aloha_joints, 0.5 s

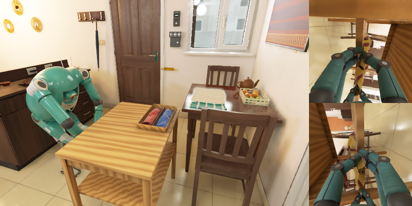R joints 76 16 -121 61 -26 -91 -34, 518 -80 439, 99 -2 -14, -14 0 -99, 0, tips 0 -5 147, 12 5 147, -12 4 148. L joints 50 20 -71 62 -72 -68 -53, 519 80 440, 99 -2 -14, 14 0 99, 0, tips 0 6 146, 12 -3 147, -12 -3 148. Torso joints 292. Base. Camera 1283 -1082 1356, -29 87 -39, 95 31 -1
[0.872, 0.342, -1.242, 1.077, -1.264, -1.180, -0.928, 0.00, 0.000, 0.006, 0.146, 0.012, -0.003, 0.147, -0.012, -0.003, 0.148, 1.320, 0.271, -2.115, 1.061, -0.456, -1.592, -0.600, 0.00, 0.000, -0.005, 0.147, 0.012, 0.005, 0.147, -0.012, 0.004, 0.148, 0.292, 0.000, 0.000, 0.000]

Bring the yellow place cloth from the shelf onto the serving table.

[0.827, 0.405, -1.241, 1.251, -1.216, -1.204, -1.040, 0.00, 0.000, -0.007, 0.140, 0.012, 0.005, 0.143, -0.012, 0.008, 0.143, 1.347, 0.337, -2.110, 1.252, -0.443, -1.669, -0.653, 0.00, 0.000, 0.010, 0.139, 0.012, -0.004, 0.144, -0.012, -0.008, 0.142, 0.291, 0.000, 0.000, 0.000]
